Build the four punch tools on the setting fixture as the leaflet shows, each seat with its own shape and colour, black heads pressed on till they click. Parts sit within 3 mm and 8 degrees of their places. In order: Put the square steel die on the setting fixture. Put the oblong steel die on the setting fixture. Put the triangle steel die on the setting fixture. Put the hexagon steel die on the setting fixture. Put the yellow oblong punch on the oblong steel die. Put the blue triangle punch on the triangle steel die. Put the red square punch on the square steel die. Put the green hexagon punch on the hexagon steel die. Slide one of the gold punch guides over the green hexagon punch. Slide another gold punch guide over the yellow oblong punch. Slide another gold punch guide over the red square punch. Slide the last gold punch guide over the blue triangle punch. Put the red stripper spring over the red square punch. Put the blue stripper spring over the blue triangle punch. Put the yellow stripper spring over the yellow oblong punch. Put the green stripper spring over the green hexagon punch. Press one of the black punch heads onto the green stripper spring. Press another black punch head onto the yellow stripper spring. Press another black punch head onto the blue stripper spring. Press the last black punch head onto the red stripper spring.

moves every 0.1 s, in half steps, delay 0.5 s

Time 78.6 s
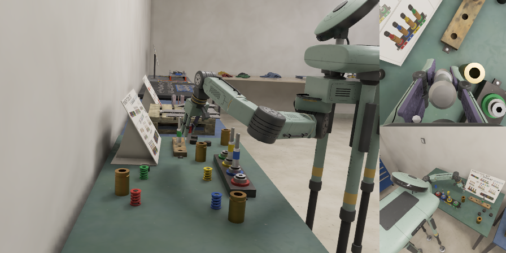C513 R504585603478590537586500551024e565556507

R569500401498542498500e576500473
R573500405500542498500e592462471
R579500405500542498500
R581504407500542498500e606438483
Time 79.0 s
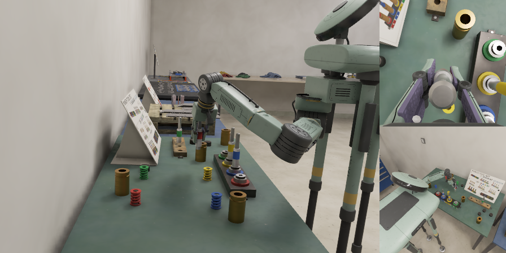C513 R516584578490590542598500522024e582566496

R575512421500538498500e606412491
R567514435498530498500e584442499
R547520455498522500500e556470503
R526522474500512498500e528488502
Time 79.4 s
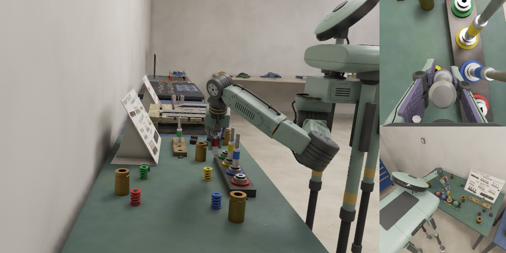C513 R531585557504591542600500490024e599567490

R512516488500506498500e512500500
R502506496
hold
hold
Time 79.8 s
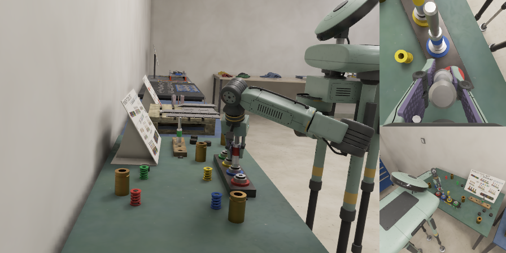C513 R547587539515591539593500463024e621555488

hold
R500500500
R500504500500498500500
R500510500
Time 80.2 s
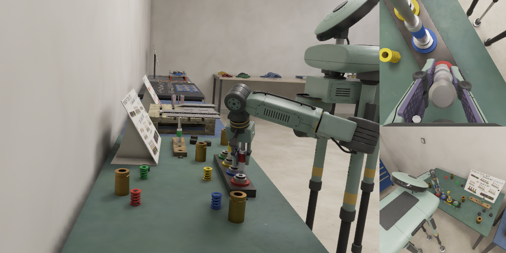C513 R551591536518591538591500458024e625554488

R500514500
R500510500
hold
hold
hold
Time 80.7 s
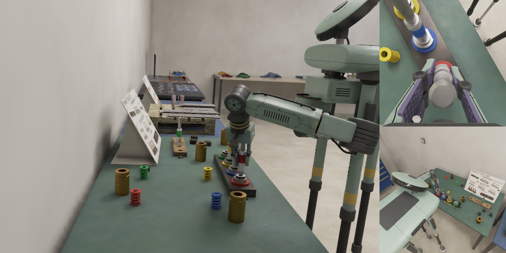C513 R551592536518591538591499458024e625555488

R498506500
R500514500500500500518
R500510500
hold
hold
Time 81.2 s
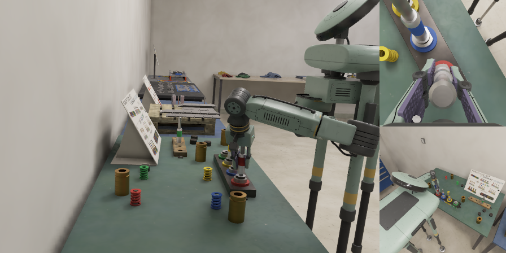C513 R551594536518591538591500458024e625556488

hold
hold
R500496500
R500470500e498480502
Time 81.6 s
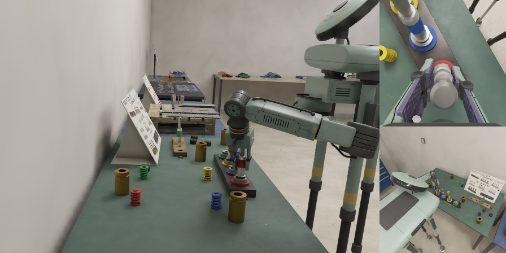C513 R550596536518591538591500459032e625558487

R500440500e496462504
R500414500e494452506
R500398500e494432512
R498402504e494432514
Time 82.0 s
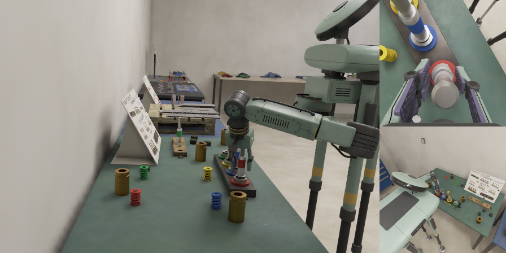C513 R550596536518591538591500458042e625558487

R496418514500496500500e492444514
R488450536500488500500e488458512
R479476560500480498500e484468510
R469490588500470500500e478466512
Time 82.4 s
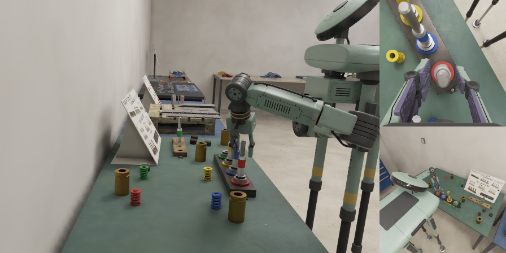C513 R550581536518591538591500459042e624550488

R461500606502462500500e460492504
R459502613502460500500e438514499
R457502615502458500500e428514503
R457502617502458502500e424508509
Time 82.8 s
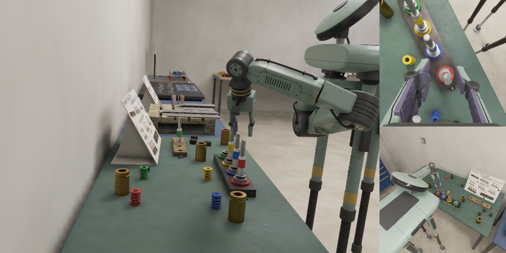C513 R548566541515591539593500465042e622538491

R459504617500458502500e420496517
R459512617500458502500e414494525
R456520619502458502500e410488535
R457524617502458502500e405490543
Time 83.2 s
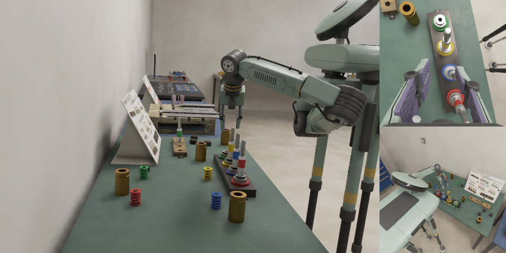C513 R540565564504591541600499492042e613535493

R459524615502458502500e395500553
R459526615502458502500e387510565
R457526615502458502500e385514579
R459526613502458502500e389516593
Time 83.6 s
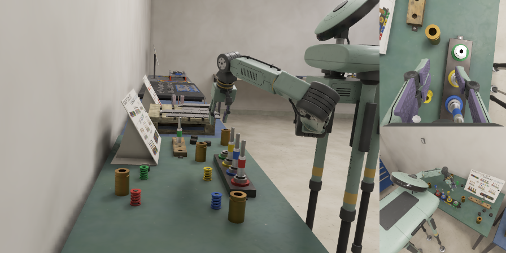C513 R531567590491591540597499523042e595534497

R459526615502458502500e401506607
R459526615500458502500e411504617
R459524615500460502500e422500625
R461524610502462504500e432514623
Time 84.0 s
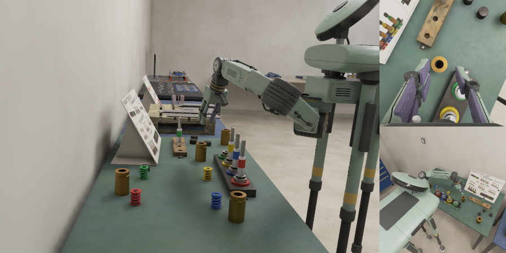C513 R522573616479591536585499552042e571533509

R465522598502464504500e451514613
R473518574500472502500
R481512550500482502500
R490506526502490502500
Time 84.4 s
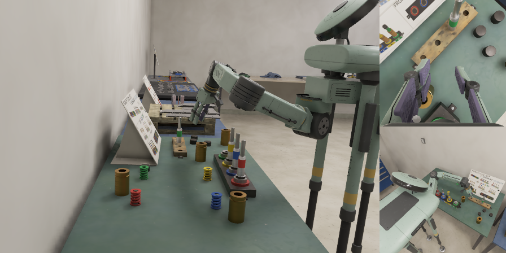C513 R513578641470591527565499576042e549534532

hold
hold
hold
R484520508
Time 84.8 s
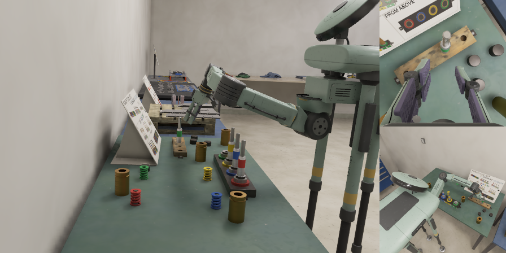C513 R506582660463591519546500589042e538536557

R468538514
R460556518e488526520
R460566520e488530522
R464566516e488534520
